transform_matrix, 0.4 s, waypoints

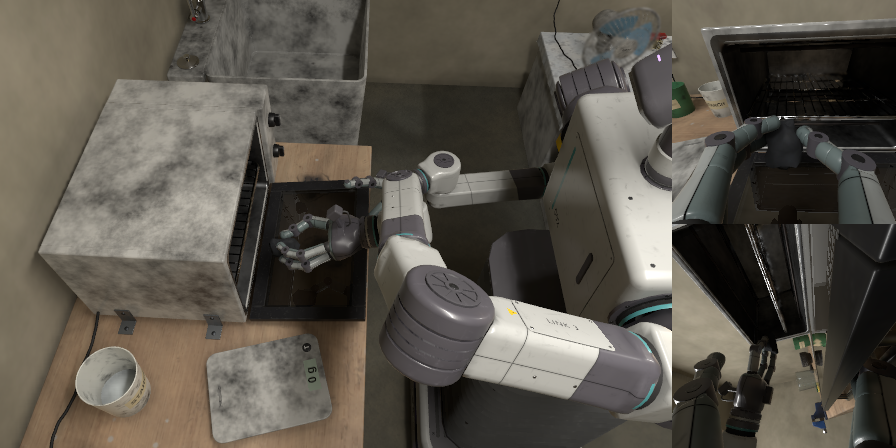R 467 -169 95, 84 54 3, -9 20 -98, 126, tips 0 -75 146, 12 74 147, -12 74 146. L 590 -32 162, 96 4 -28, 1 -100 -9, 24, tips 0 22 145, 12 -12 146, -12 -26 147. Camera 460 489 991, 4 -57 -82, -100 -6 0
right matrix: 0.529 -0.091 0.844 0.467 -0.821 0.197 0.536 -0.169 -0.215 -0.976 0.030 0.095; gripper: 0.126; thumb: 0.000 -0.075 0.146; index: 0.012 0.074 0.147; middle: -0.012 0.074 0.146
left matrix: 0.278 0.015 0.960 0.590 -0.079 -0.996 0.038 -0.032 0.957 -0.086 -0.276 0.162; gripper: 0.024; thumb: 0.000 0.022 0.145; index: 0.012 -0.012 0.146; middle: -0.012 -0.026 0.147

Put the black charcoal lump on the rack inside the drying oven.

right matrix: 0.530 -0.090 0.843 0.467 -0.821 0.196 0.536 -0.169 -0.214 -0.976 0.030 0.095; middle: -0.012 0.074 0.147
left matrix: 0.259 -0.019 0.966 0.683 -0.082 -0.997 0.002 -0.057 0.962 -0.080 -0.260 0.160; gripper: 0.008; thumb: 0.000 0.014 0.144; index: 0.012 -0.009 0.144; middle: -0.012 -0.016 0.145
